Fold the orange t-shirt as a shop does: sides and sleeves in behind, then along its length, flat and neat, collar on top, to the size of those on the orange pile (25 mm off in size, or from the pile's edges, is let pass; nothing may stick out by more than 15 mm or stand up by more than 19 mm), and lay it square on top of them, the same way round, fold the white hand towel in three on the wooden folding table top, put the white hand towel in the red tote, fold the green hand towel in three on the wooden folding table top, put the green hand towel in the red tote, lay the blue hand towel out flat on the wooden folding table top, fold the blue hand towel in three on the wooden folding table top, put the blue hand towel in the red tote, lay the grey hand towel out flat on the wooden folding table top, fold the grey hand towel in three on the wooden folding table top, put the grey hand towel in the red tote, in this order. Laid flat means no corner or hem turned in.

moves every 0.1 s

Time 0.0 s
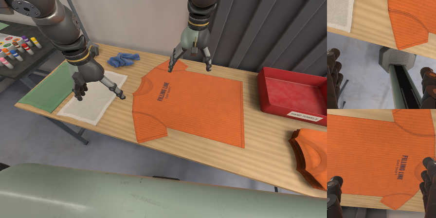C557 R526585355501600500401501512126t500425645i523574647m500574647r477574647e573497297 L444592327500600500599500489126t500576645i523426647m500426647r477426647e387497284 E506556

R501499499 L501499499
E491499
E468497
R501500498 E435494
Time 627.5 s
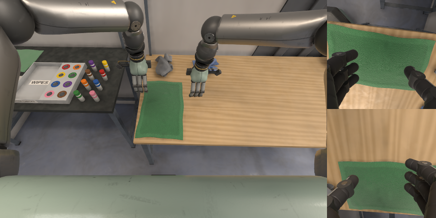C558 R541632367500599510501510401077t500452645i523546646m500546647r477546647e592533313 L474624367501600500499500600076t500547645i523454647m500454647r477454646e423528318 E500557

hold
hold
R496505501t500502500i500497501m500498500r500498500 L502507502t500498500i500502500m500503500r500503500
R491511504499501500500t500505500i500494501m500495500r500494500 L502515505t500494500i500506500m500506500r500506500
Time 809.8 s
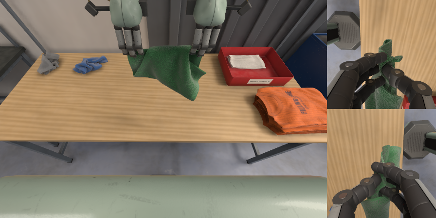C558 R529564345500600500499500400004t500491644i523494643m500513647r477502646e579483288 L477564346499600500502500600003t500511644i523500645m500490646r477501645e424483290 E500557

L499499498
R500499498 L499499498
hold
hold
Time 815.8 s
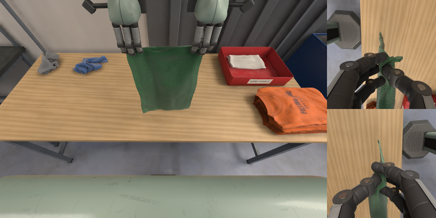C558 R529562345500600500498500400004t500491644i523494643m500513647r477502646e580482287 L477562345500600500502500600003t500511644i523500645m500490646r477502645e424483289 E500557

hold
hold
hold
hold
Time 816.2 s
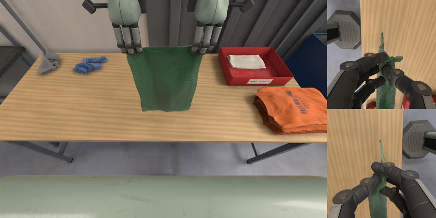C558 R529562345500600500498500400004t500491644i523494643m500513647r477502646e580482287 L477562345500600500502500600003t500511644i523500645m500490646r477502645e424483289 E500557

hold
hold
hold
hold
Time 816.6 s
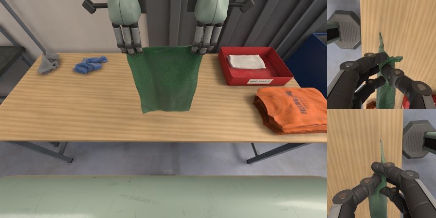C558 R529562345500600500498500400004t500491644i523494643m500513647r477502646e580482287 L477562345500600500502500600003t500511644i523500645m500490646r477502645e424483289 E500557

hold
hold
hold
hold
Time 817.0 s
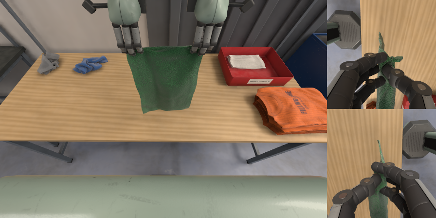C558 R529562345500600500498500400004t500491644i523494643m500513647r477502646e580482287 L477562345500600500502500600003t500511644i523500645m500490646r477502645e424483289 E500557

hold
R500499498
R500499497 L499499497 B501500500
R500499495 L499499494 B504500500
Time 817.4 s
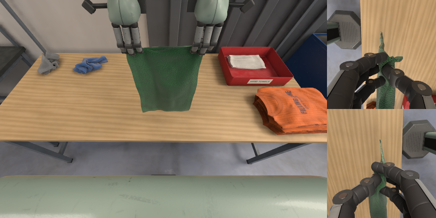C558 R529562344500600500498500400004t500491644i523494643m500513647r477502646e580482287 L477562345500600500502500600003t500511644i523500645m500490646r477502645e423483289 E500557

R500499493 L499499493 B506499500
R499500492 L499500492 B508499500
R499500490 L500500490 B509499499
R499499488 L499499487 B511500499
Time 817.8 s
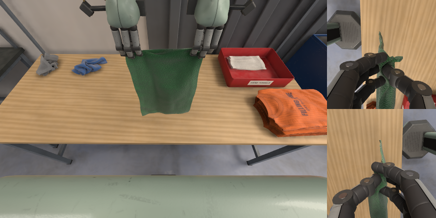C558 R529562340500600500498500400004t500491644i523494643m500513647r477502646e581482285 L476562341500600500502500600003t500511644i523500645m500490646r477502645e421483288 E500557

R499499486 L498499486 B512500499
R498499484 L498499484 B513499500
R498499484 L498499484 B514499500
R499499483 L498499483 B515499499
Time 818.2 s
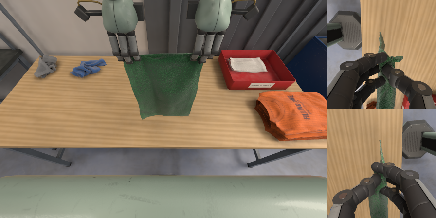C558 R528562334500600500498500400004t500491644i523494643m500513647r477502646e585482283 L476562335500600500502500600003t500511644i523500645m500490646r477502645e417482286 E500557

R499500483 L498499483 B516499499
R499500483 L498499483500499500500 B516499499
R498499483 L498500483 B516499499
R498499482e504497494 L498500482e493498494 B515499499
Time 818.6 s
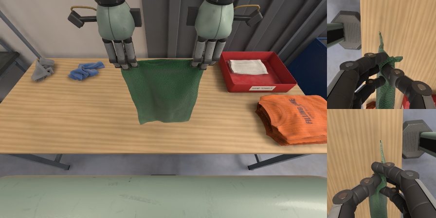C558 R527562327500600500499500400004t500491644i523494643m500513647r477502646e588482281 L475562328500600500501500600003t500511644i523500645m500490646r477502645e412482283 E500557

R499499483 L498499483 B515499500
R499499484 L499498483 B514499500
R499499485 L499499485 B513499499
R499499487 L498500487 B512499499
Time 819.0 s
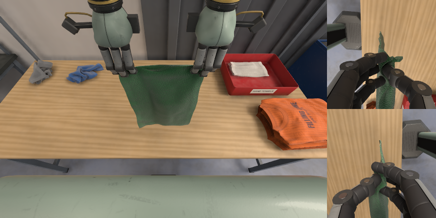C558 R527562321500600500499500400004t500491644i523494643m500513647r477502646e590481279 L474562322500600500501500600003t500511644i523500645m500490646r477502645e409482281 E500557

R499499488500499500500 L499500488 B511499499
R499499490 L499499490 B509499500
R500499491 L499499491 B507499500
R500499493 L499499492 B505500500
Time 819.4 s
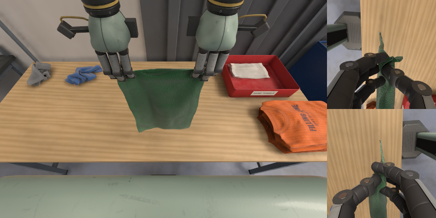C558 R526562318500600500499500400004t500491644i523494643m500513647r477502646e592481278 L474562318500600500501500600003t500511644i523500645m500490646r477502645e407482280 E500557

R500499495
B501500500
L499499498
hold
